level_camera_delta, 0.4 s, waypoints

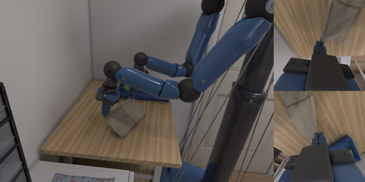R 2 487 919, -16 99 -1, -85 -13 50, 7. L -119 477 722, -15 99 6, 85 16 -50, 2. Base. Camera 583, 3 44 90, 100 -6 0

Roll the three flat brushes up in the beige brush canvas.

R490520506500500497498 L486522507498499497501 B500500500
